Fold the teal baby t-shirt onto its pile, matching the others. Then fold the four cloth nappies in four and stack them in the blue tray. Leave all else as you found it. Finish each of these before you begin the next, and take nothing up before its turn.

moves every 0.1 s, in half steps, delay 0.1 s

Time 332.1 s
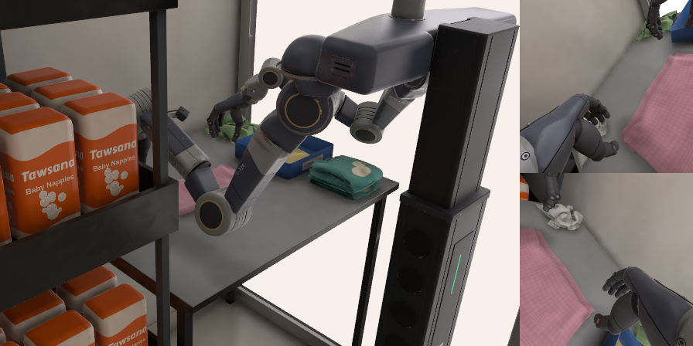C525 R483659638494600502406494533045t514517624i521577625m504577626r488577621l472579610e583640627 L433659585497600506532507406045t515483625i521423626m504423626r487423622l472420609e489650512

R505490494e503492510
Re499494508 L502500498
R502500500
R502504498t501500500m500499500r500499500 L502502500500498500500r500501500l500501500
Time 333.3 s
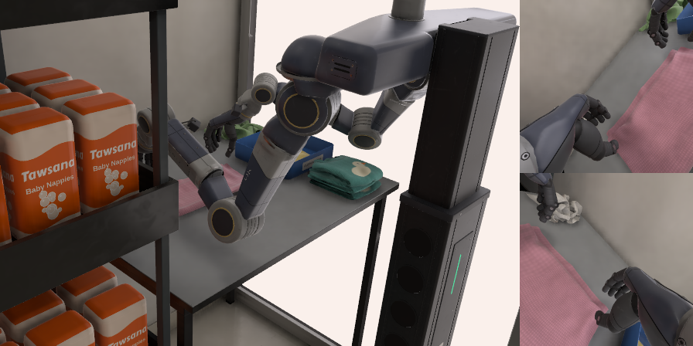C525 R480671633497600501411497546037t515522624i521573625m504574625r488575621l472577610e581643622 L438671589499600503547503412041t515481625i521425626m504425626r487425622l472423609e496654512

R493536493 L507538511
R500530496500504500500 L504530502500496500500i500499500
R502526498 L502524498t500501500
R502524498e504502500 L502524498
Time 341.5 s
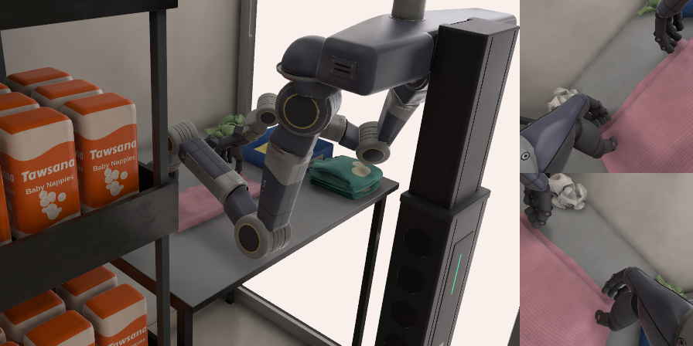C525 R487681622502600499416502555035t515523624i521571625m504573625r487570622l472572610e585650614 L449681581501600498555498416031t515477625i521431626m504430626r488430622l473426609e510659507

R502518500t500506499i500495500m500497500r500498500 L502518498t500499500i500501500m500501500l500501500
R502516500500500498500t501512497i500492498m500496499e502496504 L502518498t500499500l500501500
R502516500t500498500i500501500m500501500 L502518498498500498500
R502514500t500503500i500498500m500499500r500496500l500495500 L500514498
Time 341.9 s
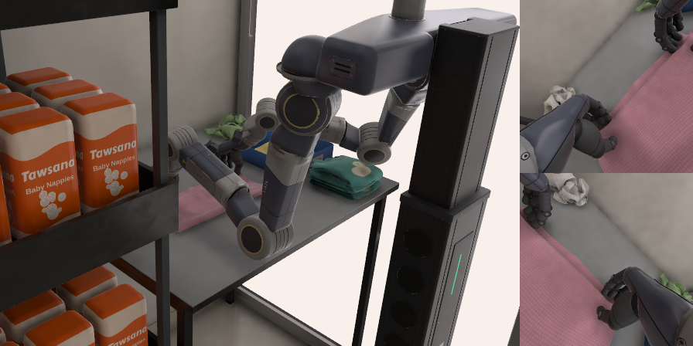C525 R487685622503600499416503554018t516533622i521564624m504569624r487568622l472571609e585650614 L449685581501600498555498416028t515475624i521432626m504432626r487432622l473429609e511659507

Rt500505499i500497500m500498500
R502506500r500496500 L502510498i500499500
Rt500505499m500497500r500497500l500497500
R502506498t500499500i500500501r500497500 Lm500499500
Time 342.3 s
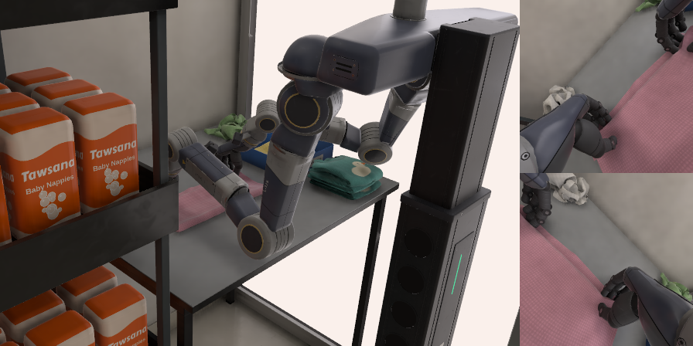C525 R487686622502600499416502555013t516537622i521561624m504567624r487564622l472566610e586650613 L449685582501600498555498416027t515475624i521433625m504433625r487432622l473429609e511659507

Rt499496502i500501501m500500501l500498500 Lt500499500
Rr500498500l500498500
Li500498500
Rm500499501r500498500l500498500
Rt500498500r500499500 Lt500501500i500496500m499496500r500498500l500498500
R504508496t500495501i500504501m500501501r500503500l500503500 L502510496500500500500i500496501
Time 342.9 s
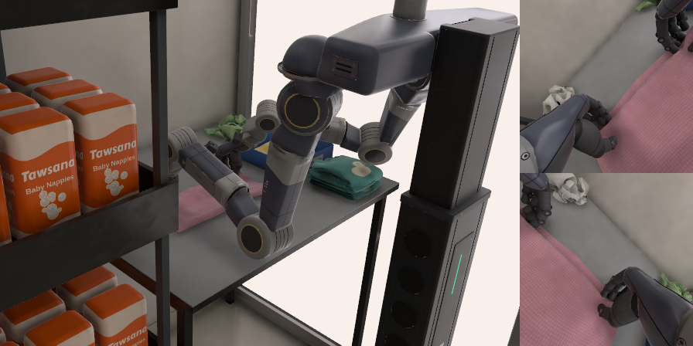C525 R487685622502600499416502555014t515535623i521561625m504565625r487560622l472562610e586650614 L449685581501600498555498416027t515475624i521432625m504432625r487432622l473429609e511659507

R507508495500500500500t500490501i500508501m500505501r500509500l500509500 L505510494t500504500i500493501m500493500r500496500l500496500
R509508495t500488501i500511500m500507500r500510500l500512500 L505508492502500500500t500505500i500493501
R507508495500500500500i500509501r500508500l500508500 L505508492t500508500i500491500m500493500r500495500l500496500
R507506495t499487501i500512501m500509501r500508500l500507500 L505508492500500500500t500508500i500491500
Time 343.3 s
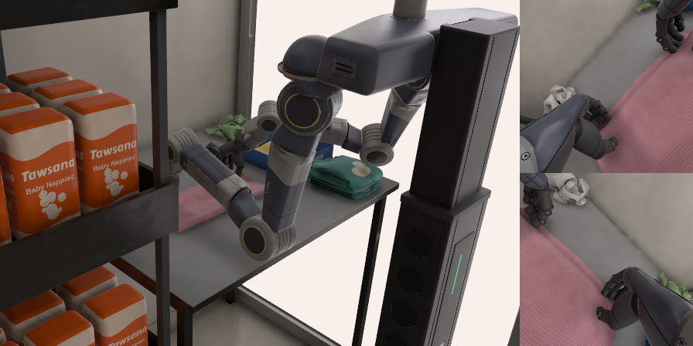C525 R488685622501600500416501555025t515528624i521567624m504568624r487569622l472572610e587650613 L449685581500600500555499416035t515477624i521429625m504426625r487428622l473426609e512659506

R507506495t499487501i500511501m500509501l500505500 L505508492t500509500i499489500m500493500r501495500l500495500
R507506495t500485501i501514501m500511501r500506500l500505500 L505508494t500509500m500494501
R506508497t500487500i501513500m499510501r500504500l500504500 L505508494t500511500i500490501m500493501r500495500l500495500
R506508497t500487500i501513500m499510501r500504500l500504500 L505508494t500510500i500491501m500494501
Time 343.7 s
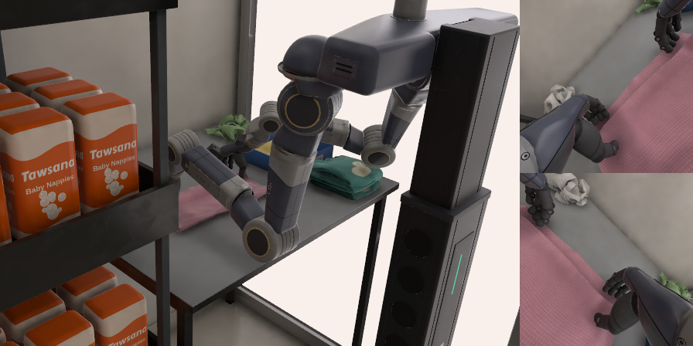C525 R489685621501600500416501555046t515516624i521576625m504577625r487576622l472578610e588651612 L450685580500600500555500416048t515484624i520421625m504421625r488423622l472420609e514659506

R508508497t499488499i501513499m499510500r500506500l500506500 L505508492t500510500i500490500m500492501r500495500l500496500
R508508497m500509500 L505508494t500507500l500497500
R506506497t499493499i500509499m500510500r500505500l501505500 L505508494t500507500i501492499m500493500r500496500l500497500
R506506497i500504500m500506501l501502500 L505508494t499505500l500497500
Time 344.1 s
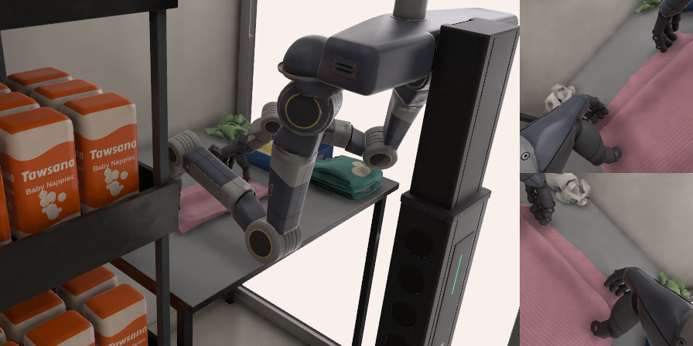C525 R490686620501600500416501555068t516504624i522588624m504585624r487583622l472585610e589652611 L450685579500600500555500416065t516494624i520412625m504415625r488417622l472416609e515660505

R507506495t499498500r500500499l500499500 L507508493t499506500i501496500m501492501r500495500l501497500
R507506495t500503501i500496501m500500501r500501500l500500499 L507506493i500503501
R507506495t500505501i500495501r500499500l500500499 L507506493t499506500i500502501m501491501r500495500l500496499
R509506495i500497501r500502500l500503500 L507508493i500503501l500496499
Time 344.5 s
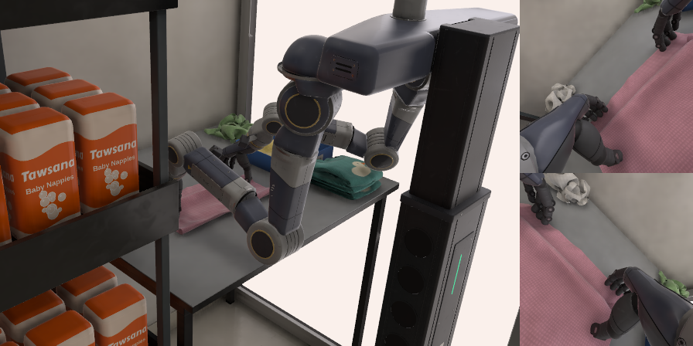C525 R491685620500600500416500555072t515503624i521590625m504590624r487584621l472586609e590652610 L451685578500600500555500416075t515499624i521409625m504410625r488412622l473412609e516660505

R509506495t500501500i499500500m500500501r500504500l500504500 Li500501500r500499500
Ri500501500r500506500l500504499 Lt500491501i500504500m499502500r500504500l500503501
Rt500498500l500503499 Lt501482500i500508500m499506500
Lt501475499i499511500m499508500
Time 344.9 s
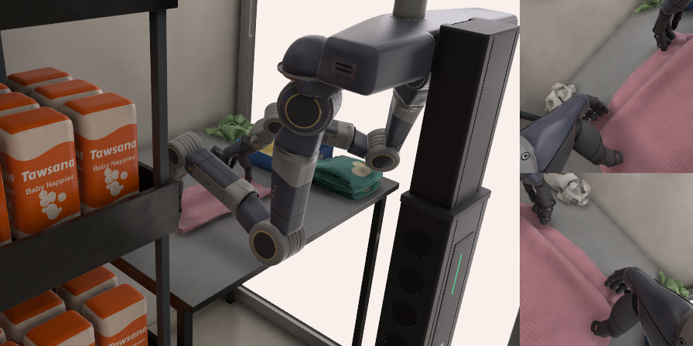C525 R492685620500600500416500555070t515505624i521589625m504590625r487589622l473589609e590653610 L451685577500600500555500416074t515499624i521411625m504408625r488413622l473410609e517660504

Lt501480499m500507500r500502500l500502500
Lt501486499i500509500m500508500r500507500l500507500
R502506498498500500500i499500500 Lt501493499i500509499m500509500r500510500l500510500
L504508496t500498500m500508500r500510499l500509500
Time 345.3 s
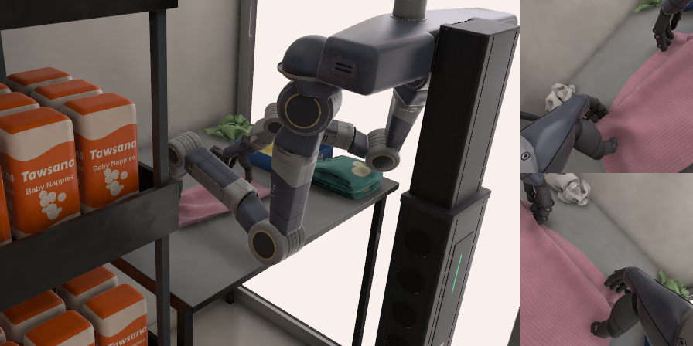C525 R492685620500600500416500555071t515504624i521590625m504590625r487590622l472592608e590653610 L451685577500600500555500416043t515477624i521420625m504417625r488418622l473417610e517660505

Rt501500500 Lm500506500r500508499l500507500
Lt500502500i500503500m500504500r500506500l500506500
Rm501499501 Lt500503500r500505500
Ri501500500 Lm500502501l500503500
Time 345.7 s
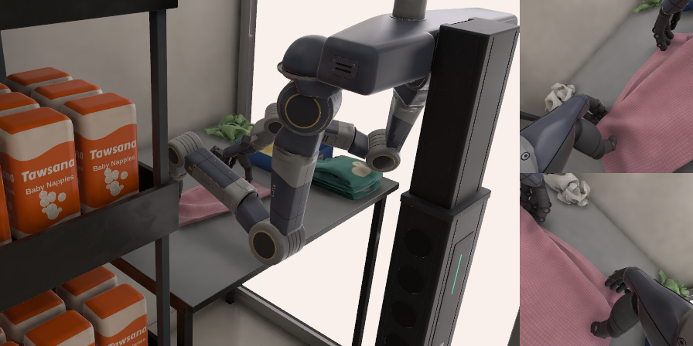C525 R492685620500600500416500554071t515504624i520590625m504590625r487590622l472592608e591653609 L452685577500600500555500416035t515475623i521426625m504425625r488428622l473427610e517660505

Lt500503501
Lt500503501
R502508496t500498500i500502500m500502501r500502500l500502499 Lt500504501i500499501m500499501r500499500l500499500
R505508494t500497500m500503501 L505508494t500510501i500493501m500493501r500491501l500494500
R507508493t500495500i500504500m500505501r500504500l500504498 L505508492t500509500m500494500r500490500l500490500
R507508493t500495500m500505501 L505508492t500516500i500485500m500485500r500482500l500482499
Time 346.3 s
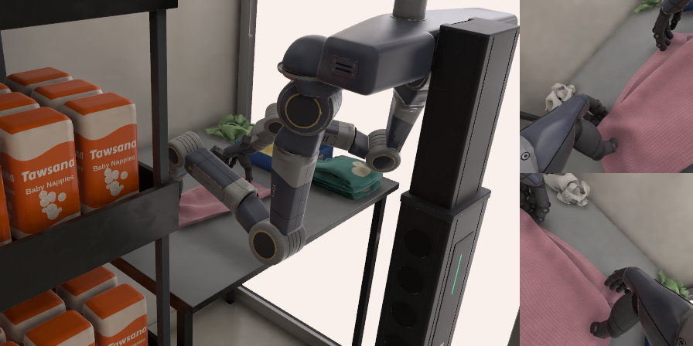C525 R492685620500600500416500555073t515502624i521591625m504591625r487591622l473591609e591653609 L452685577500600500555500416040t515480624i521426625m504425625r488428622l472427610e517660504

R507508495t500494500i500504500m500507501r500504500l499506498 L505508494t500506500i500495500m500495500r500494500l500492499
R507508495t500495500 L505508494t500512500i500487500m500488500r500490500l501494499
R507508495t500494500i500504500m500508500r500504500l499506497 L505508494t500506500i500494500m500494500r500497500l500497499
R507508495m500507500 L505508494t500515499i501484499m500485500r500489500l500492498
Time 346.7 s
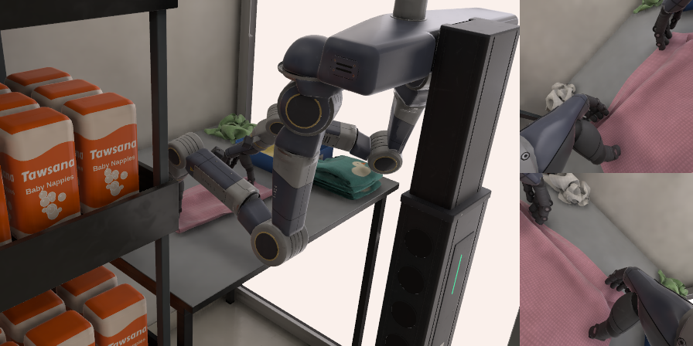C525 R493685619499600500416499555084t515496624i521595625m504595626r487596622l472595607e592654608 L452685576500600500555500416061t515491624i521415626m504415625r487415622l473414609e518660504

Rt500495499i500504500m500509500r500504500l500505498 L505508494t500509499i501492499m500492500r500495500l500497499
R504506496t500497499 L505506494t500515498i501486498m501485499r500490499l500492497
R506506497t500496499i500503500m501509500r500504500l499506497 L505506494500500500500m501488500l500493497
R506506497t500497499 L507506495t500511498i499496500m500486500r500492500l500492496
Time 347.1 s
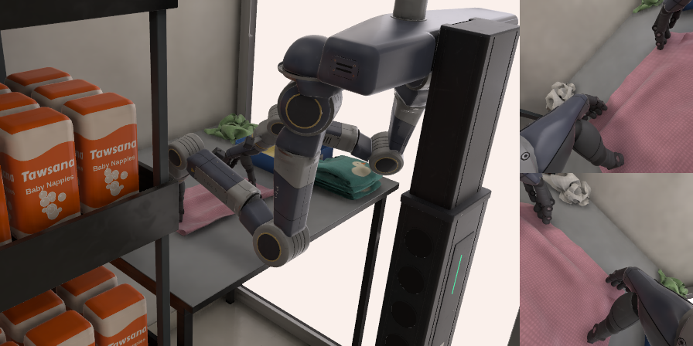C525 R494685618500600500416499555096t515491624i521600625m504602625r487600622l473598606e592654607 L453685575500600500555500416088t515505624i522401625m504403624r487405622l473406607e519660504

R507506495500500498500t500496498i500503499m500506499r500504500l500504498 L507504495t500507498i499500501m500490500r500494500l500495497
R507506495t500499500 L505504494t500505498m500492500
R507504495t500498500i500504499m500504500r500504500l500504498 L505504494i500499500m500495500r500496500l499495497
R507504495m500502501 L505504494t500498501
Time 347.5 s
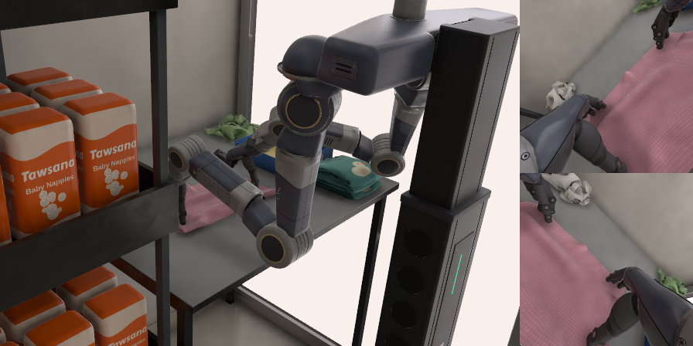C525 R495686618500600501416499555096t515488623i521603625m504610624r487604622l472602604e593655606 L453686574499600501555501416096t515516621i521395624m504389624r487396622l473401605e521660503

Lt500496502m499500500
Rm500499501 Lm499502501
Rm500497500 L502502498t500497501m499504501
R502504498m500496500 Lt500496501m500506501
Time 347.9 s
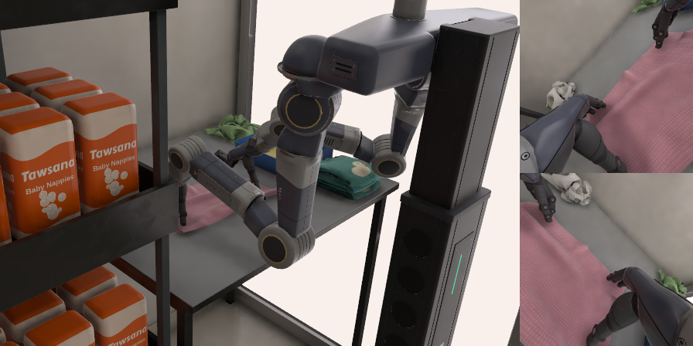C525 R495686617500600501416499555096t515487623i522606624m504612625r487607622l472604602e594655605 L454686573499600501555501416096t515515622i521394624m504386624r487393622l473399604e522660503

Rm500495500 Lm500507501
Rt500501500m500495501 Lt500497501m500507502
R502500498m500495501 L502500498m500507502
R502490498t500502501m500495502 L502490498
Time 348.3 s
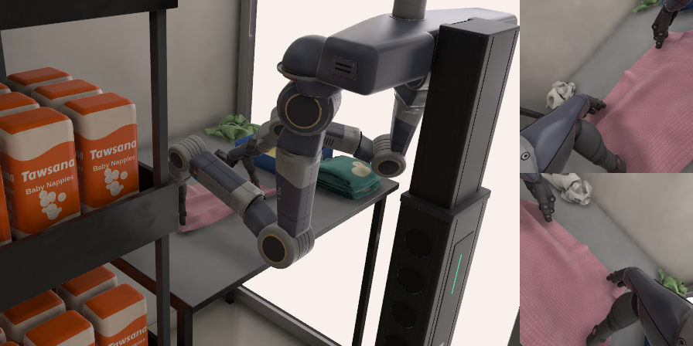C525 R495686617500600501416499555096t515487622i522606624m504609624r487607622l472604602e594655605 L454686573499600500555501416096t515512623i521394624m504391625r487393622l473399604e522660503

R502480498t500501501m499495502 L504482498m500506501
R502474498m500498500 L502474500t500501500m500501500
R502472500500496500500t500503501i499499500m500501499r500494500l500496502 L504474502t500495501i500503501m500499499r500506500l499501500
R500472504500486502500t500510503i499496502m500500499r500496500l500497501 L507478507t500490502m500499499
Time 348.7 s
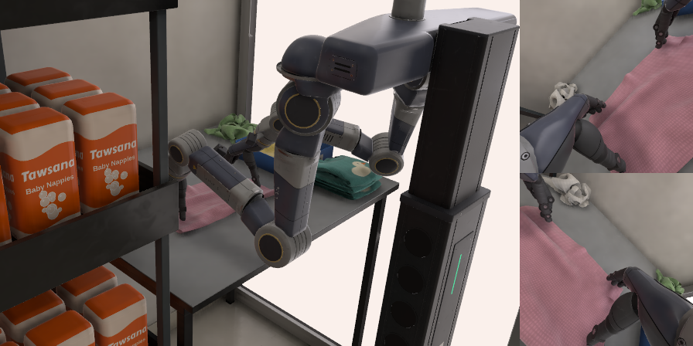C525 R496682617500600500416500554096t515488623i522606624m504604626r487607622l472604602e593654607 L454682573500600500555500416096t515511623i521394624m504396626r487393622l473399604e520660503

R499472510500478502500t500504501i500495501m500496500r500496500l500498501e504490524 L511482513500502500500t500495501i500501500r500501500l500502501
R501472512500474502500t500504500i500493501m500495500r500496500e505488527 L511482515502502500500t500496500i500506500m500505500r500505500l500501500
R501472510500474502500t500502499i500491500m500490500l500495503e506488525 L511482515502502502500t500497499i500512500m500512500r500509500l500504502
R499472510502476502500t500503500m500495500r500496500e504488524 L513482515t500496500i500506500m500512500r500510500
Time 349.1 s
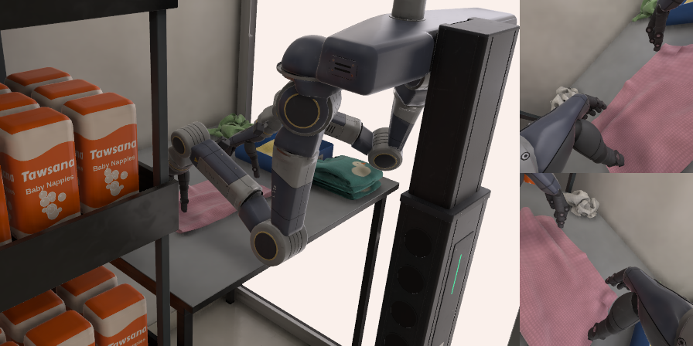C525 R495676619499600500408499540088t515495625i521596627m504601625r487600622l472601604e593653611 L456678576500600501554501416089t515503625i521401625m504398625r487400622l473405607e518660504

R499474510502476502500t500504500i500496498m500495500r500490500l500494503 L513482515502502500500t500495500i500508500m500512500r500511500l499505502
R499474510500474502500t500505500i500500499m500495500r500496500 L511482515t500494500i500506500m500505500r500505500
R499472510500474504500t500511500i500496500m500489500r500491500l500492503 L511482513502502500500t500488500i500512500m500505500r500509500l500505501
R499472512500476504500i500495500m500495500r500496500l500496502 L511482513i500505500m500505500r500505500l500504500
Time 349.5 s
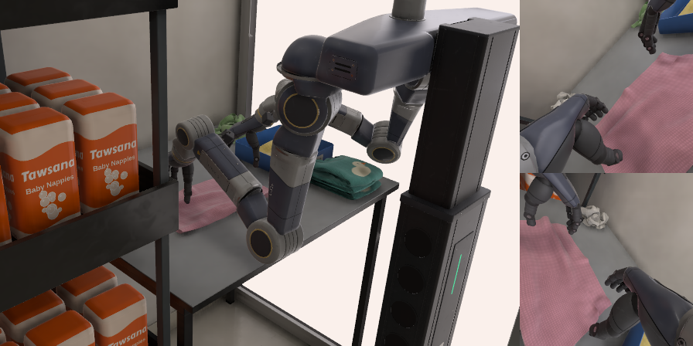C525 R494670621497600501402497521077t515501625i521592625m504593625r487593622l472595607e594650616 L458674580499600502553502415070t515496624i521412625m504411625r487411622l472410609e516660505

R499474512500476502500t500508500i500489500m500491500r500489500l500491501 L513482515502502502500t500491500i500510500m500511500r500510500l500509500
R499474510500474502500t500503500i500496500m500495500r500495500l500495500 L511482515t500496500i500505500m500510500r500505500l500504500e482498502
R499476508500478502500t500503500i500495500m500495500r500495500l500496500 L509486511t500497500i500505500m500505500r500505500l500505500
Rt500503500i500497500m500497500r500497500l500498500 L504492504t500497500i500503500m500503500r500503500l500503500
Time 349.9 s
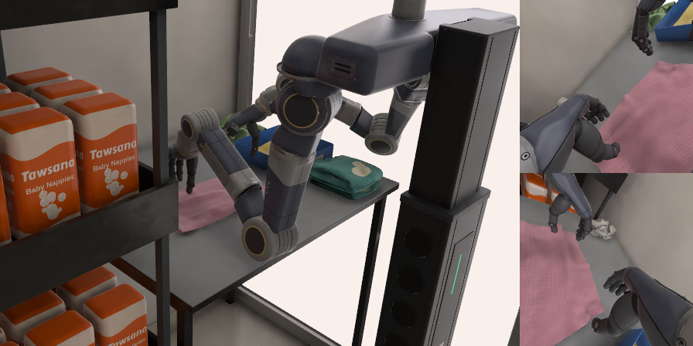C525 R494664624495600500400495502059t515509625i521584625m504583625r487583622l472585609e593646622 L460670583498600503552503415050t515487624i521421625m504422625r487421622l472418609e513660506

R502496500t500504500 Lt500496500
Rt500505500i500498500m500498500 L502498498i500502500
Rt500501500 Lt500499500
R502502498500506500500t500504500i500497500m500498500r500499500l500498500 L498502496t500497500i500502500m500501500r500501500l500501500
R504512496500518500500t500502500i500498500m500499500 L493508491500496500500t500498500i500501500
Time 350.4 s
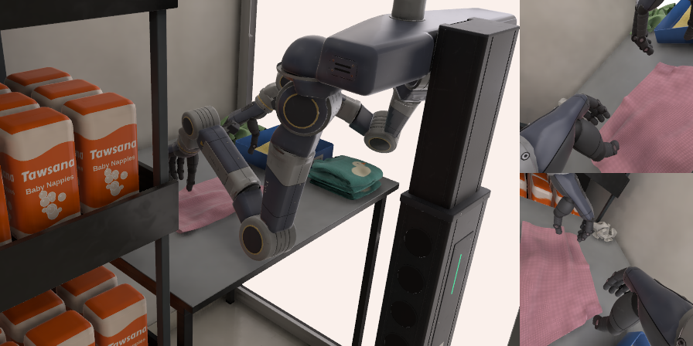C525 R494663625495600500400495500051t515514625i521580625m504580625r487581622l472583609e593645623 L460670584498600503552503415044t515483624i521424625m504424625r487423622l472421609e512659506

R505522494500528498500t500509499i500495500m500497500r500498500l500498500 L487512487500492500500t500493499i500504500m500502500l500501500
R507524495500532498500t500501500i500499500m500499500 L483514484500490500500t499500500i501500500m500501500
R507522495500532500500t500507499i500496499m500497499r500497500l500498500 L483514484500490500500m500501500r500501500l500501500
R506522497500532500500t500497500i501500500m500498500 L485512486500490500500t500502500i500499500
